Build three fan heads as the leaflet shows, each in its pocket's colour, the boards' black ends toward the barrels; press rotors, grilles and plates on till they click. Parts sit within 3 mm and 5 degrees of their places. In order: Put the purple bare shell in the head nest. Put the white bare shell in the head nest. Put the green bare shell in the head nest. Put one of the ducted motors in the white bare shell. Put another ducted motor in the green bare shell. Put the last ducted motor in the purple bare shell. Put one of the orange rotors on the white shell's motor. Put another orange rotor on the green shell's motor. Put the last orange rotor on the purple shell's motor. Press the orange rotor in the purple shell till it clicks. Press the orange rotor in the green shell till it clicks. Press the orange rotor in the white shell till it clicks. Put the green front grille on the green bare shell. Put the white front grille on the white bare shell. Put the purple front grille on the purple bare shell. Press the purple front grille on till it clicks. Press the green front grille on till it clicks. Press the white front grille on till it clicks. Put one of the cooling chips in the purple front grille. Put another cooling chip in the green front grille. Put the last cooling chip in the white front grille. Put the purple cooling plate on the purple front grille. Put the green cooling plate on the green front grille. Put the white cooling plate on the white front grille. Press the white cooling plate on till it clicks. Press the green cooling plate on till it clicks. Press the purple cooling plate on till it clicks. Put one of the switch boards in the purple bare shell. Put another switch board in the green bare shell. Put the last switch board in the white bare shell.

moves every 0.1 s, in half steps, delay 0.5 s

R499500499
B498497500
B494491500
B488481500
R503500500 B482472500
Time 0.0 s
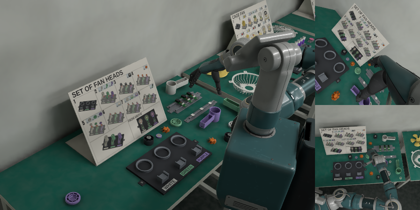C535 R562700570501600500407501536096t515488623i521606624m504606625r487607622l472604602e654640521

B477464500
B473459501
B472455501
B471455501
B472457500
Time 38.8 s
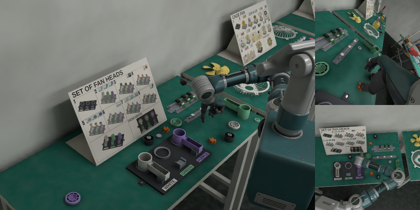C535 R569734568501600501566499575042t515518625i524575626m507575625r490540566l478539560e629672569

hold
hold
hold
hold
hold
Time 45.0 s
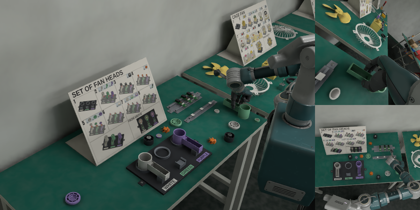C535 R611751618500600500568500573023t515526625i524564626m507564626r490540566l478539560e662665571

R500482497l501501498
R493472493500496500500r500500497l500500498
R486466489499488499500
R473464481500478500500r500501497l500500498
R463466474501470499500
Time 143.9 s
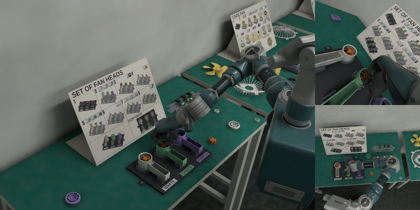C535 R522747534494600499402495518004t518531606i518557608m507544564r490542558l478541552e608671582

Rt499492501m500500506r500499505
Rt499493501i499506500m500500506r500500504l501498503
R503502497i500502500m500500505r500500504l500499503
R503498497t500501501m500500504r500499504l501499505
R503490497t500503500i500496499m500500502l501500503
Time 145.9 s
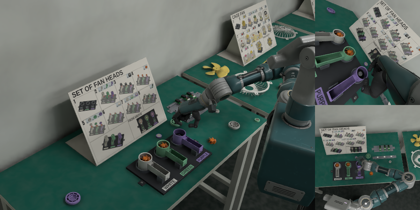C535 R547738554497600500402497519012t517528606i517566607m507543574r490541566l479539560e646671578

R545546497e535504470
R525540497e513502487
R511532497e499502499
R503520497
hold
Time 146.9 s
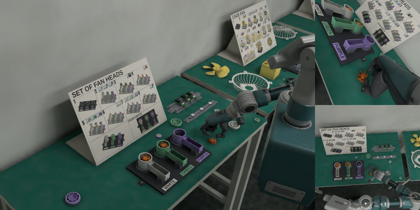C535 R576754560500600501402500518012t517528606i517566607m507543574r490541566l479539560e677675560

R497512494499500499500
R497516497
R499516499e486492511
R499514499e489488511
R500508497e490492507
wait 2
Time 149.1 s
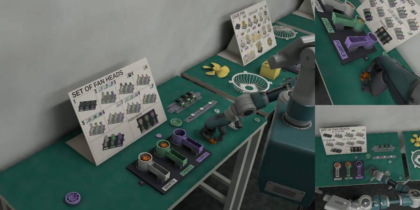C535 R576759559500600500402500518007t517531606i518563607m507543574r490541566l479539560e673674563

Ri500495500
Rt500502499i500499499l500500499
Rt501504498i501498498m500500497r500500497l501500497
hold
R499498499t501504499m500500497r500500497l501500497
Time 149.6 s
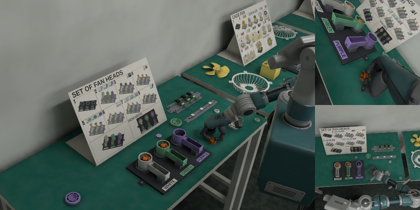C535 R576759559500600500402500518006t517529606i518557608m507543574r490541566l479539560e673674563

R497490497t500503499m500500497r500500497l500500498
R494480497i500496498m500500497l500500498
R490472496m500500497r500500497l500501498
R479466493
R465462490m500500497r500501498l500501498
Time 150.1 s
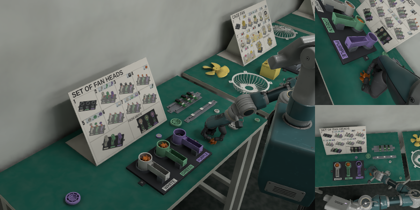C535 R576759559500600500402500518004t518530606i519556608m507544572r490540563l479539557e673674563

R451458487
R439456487
R428454484m500501499r500501499l500501499
R418452483
R414452481
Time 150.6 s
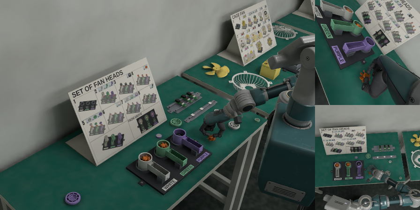C535 R573753559500600500402500518004t518531607i518557608m507544567r490540559l479540554e673673563

R414458481
R424474483
R441498486
R462514490
R483520494
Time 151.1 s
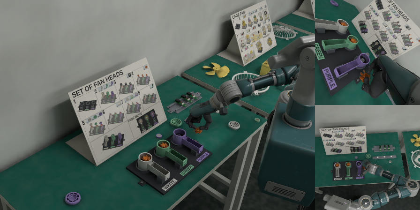C535 R555741556501600500402501518004t518531607i518557608m507545565r490542558l478541552e659673573

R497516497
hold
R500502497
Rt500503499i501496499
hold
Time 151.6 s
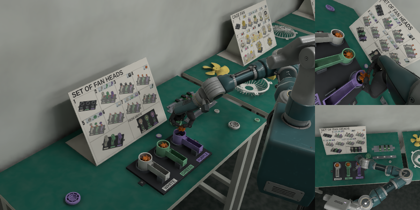C535 R539739553501600501402501518004t518531607i518557608m507545565r490542558l478541552e638670580

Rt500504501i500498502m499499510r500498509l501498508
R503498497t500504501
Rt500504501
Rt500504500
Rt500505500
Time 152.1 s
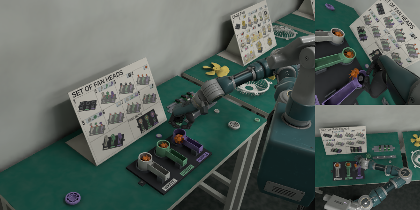C535 R539741553501600501402501518000t518534605i519553606m507545565r490542558l478541552e637670581

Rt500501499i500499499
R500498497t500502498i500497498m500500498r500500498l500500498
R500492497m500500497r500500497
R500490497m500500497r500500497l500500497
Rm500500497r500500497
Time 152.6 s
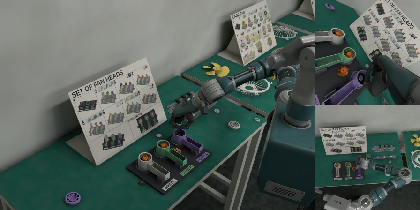C535 R539741553501600501402500518000t518539607i519552608m506543574r490540566l479539560e637671581

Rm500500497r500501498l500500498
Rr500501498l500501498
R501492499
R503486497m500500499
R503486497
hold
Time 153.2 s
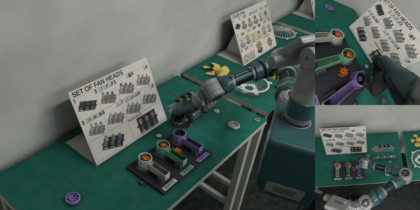C535 R539739553500600501402500519000t517540606i519551608m506544571r490540563l479539557e637670581

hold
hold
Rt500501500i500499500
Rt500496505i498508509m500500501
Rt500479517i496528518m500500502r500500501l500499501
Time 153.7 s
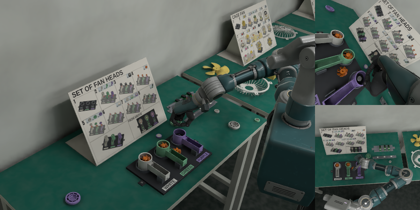C535 R540738553501600501402500519000t517540606i519551608m506544568r490541561l479540555e638670581

Rt498463518i495542515m500499503r500500502
Rt497458510i497542504m500499504r499501503l501499503
Rt499470501i500525498m500500504r499500503l501499503
Rt500485498i502511498r500500502
Rt500494498r500500502l500500502
Rr500499501
R501500496500502500500t500508501i500496501r500499501
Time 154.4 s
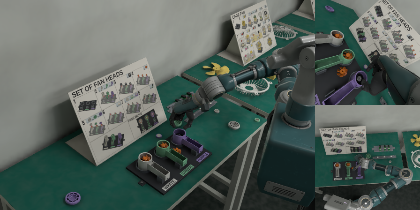C535 R540737553501600501402500519016t517526619i516571624m506543570r490541561l478540555e638670581

R501500493501506499500t500514501i500490501
R499500487503510497500t500516501i500488501
R497500483506516494500t499513500i499487500
R496500476507524493500t499513500i499487500
R496500470510532490500t500507500i500488500
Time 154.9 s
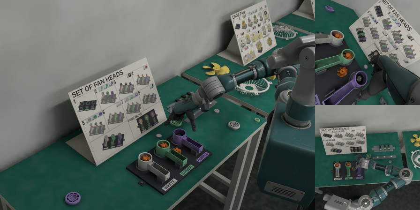C535 R540737553501600501402500519071t515488623i516605624m506543574r490541566l479539560e638670581

R495502463513538490500t500506500i500495500
R492504458516544487500t501500500
R492506455518548487500t501507500i501494500m500500499r500500499l500500499
R492506455520548489500t500501500i500497500m500501500r500501500l501500500e359498480
R495504458520544492500t500506499i501493499r500500499l500500499e373502471
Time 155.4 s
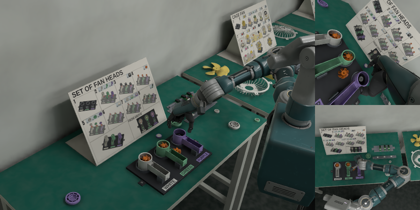C535 R539738550504600503405503530040t515509624i515586625m506543574r490540566l479539560e631670582

R497506466516536493500t500498500i500501500m500500501r500500501l500500501e398504468
R499508473513528493500
R499510484510518496500
R499510487506510497500
Rl500500499
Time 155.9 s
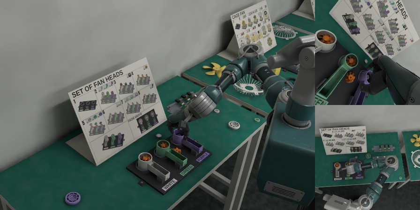C535 R537739541516598513423504564028t515517624i515577625m506543574r490540566l479539559e601669581

hold
hold
R500506500
R499516501
R500528500
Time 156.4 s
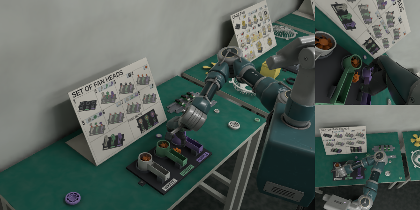C535 R537741536523596518440499580030t515515624i515578625m506544575r490540567l479539560e583671574

R501534499
R501536499
R501536499
R500530497
R501526496
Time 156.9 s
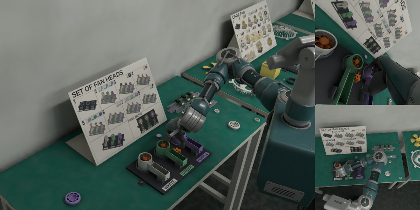C535 R536743536524595518440500580031t515515624i515578625m506544575r490540567l478539559e582672574

R501518496
R503512497
R501506499
hold
R501502499i500501500
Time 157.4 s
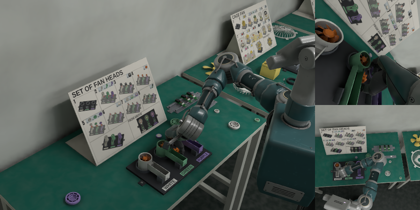C535 R536752536524595518440500580031t515515624i515578625m506544575r490540567l478539559e581677573

hold
Rt500503500i500498500
Rt500505500i500496500
hold
Rt500505500i500495500
Ri500495500
Rt500504500i500495500
Rt501504500i501495500
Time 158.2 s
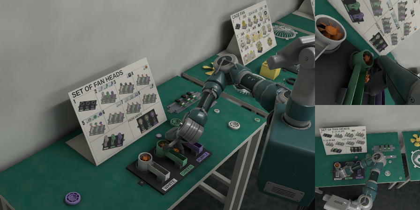C535 R536754536524595518440500580030t515515624i515578625m506544575r490540567l478539559e581679573

Rt501505500i501495500
Rt501503499i501496499m500500499r500500499
Rt501507498i501492498m500500497r500500497l501500498
R501502496500500500500t501508498i501490498e497492500
Ri501491499m500500497r500500497l501501497e490476499
Rm500500497r500500497e480462491
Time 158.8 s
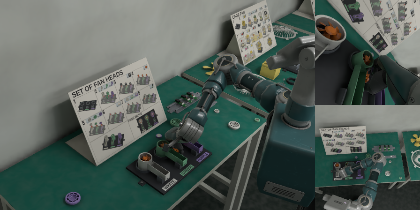C535 R536754536523595519440499580022t514521625i515573626m506543574r490540567l478539559e581679573

Rm500500497r500500497l501500498
Rm500500497r500500497l500500498
R503498497
R503492497m500500497r500500497l500500498
R501480499
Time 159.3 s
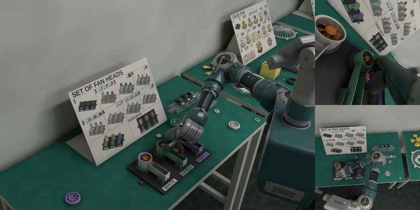C535 R536754536523595519440499580021t514522624i515572625m506544571r490540563l479540556e580677573

R500468497t501505500i501495499m500500497r500501498l500501498
R500458497t500503500i500497499m500501499l500501499
R501448499m500501501r499502501l500501501
R501440504497500503500m500500503l500500502e507408499
R501436518491498508500r500500502e540406511
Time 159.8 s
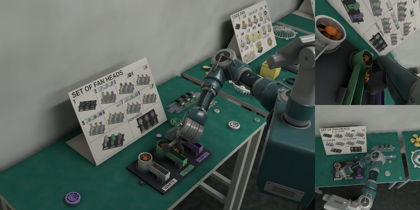C535 R537753536523595519440499580021t515522624i515572625m506544566r490540559l479540553e578673572

R503442540482496515500e602448537
R511464562467492524500e669506557
R518480575462490532500e709530552
R527494575460488537500
R531502568460488539500t501505499i501495500
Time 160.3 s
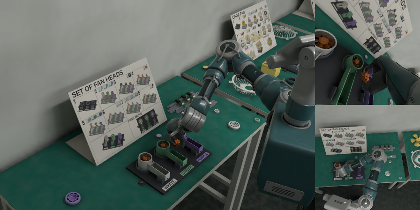C535 R536741537522596517440499580022t514521624i515572625m506544567r490542559l478541554e580664573

R535508567459490541500t501506499
R542512565459490541500i501494499m500500499r500501499
R548516562460490542500t501507499i501492499m500500498r500501498l500500499
R548516554463492539500t501508499l500501498e616536441
R544516544469496534500m500501498r500501498e579526452
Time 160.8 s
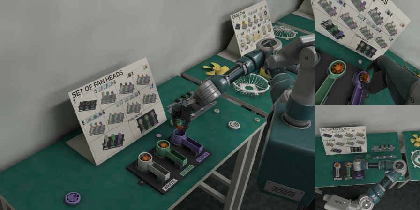C535 R539735550501600492434507574022t514521624i515572625m506544567r490541560l478541554e621663582

R538516536476498530500i501492498m500501498r500501498l500501498e557526461
R539520534479498527500t500506499i500493499e550542459
R548528534477498528500t500504499i500496499m500500501r499500500l501500500e548584444
R552536530474496531500t500503499i500497499m500499502r500499502l501499502
R544546516477496528500m500499503r500499503
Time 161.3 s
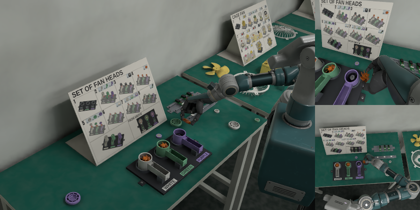C535 R549738565468583454424507565021t515522624i515572626m506544565r490542558l478541553e662676571

R531548506486498520500t501504500l500499502e503632424
R517542500494498508500t501505500i501495500e488628425
R506532497i500496500e475610435
R500518497t500504500e478562463
Rt500504499m500500501
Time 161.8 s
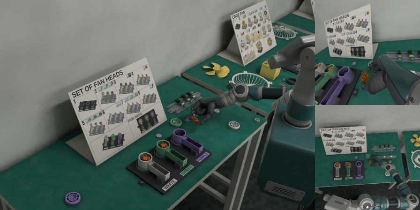C535 R560744574451561438422501562022t515521624i515572625m506544565r490542558l479541553e675692558

Ri501496499r500500501l501500501
hold
hold
hold
hold
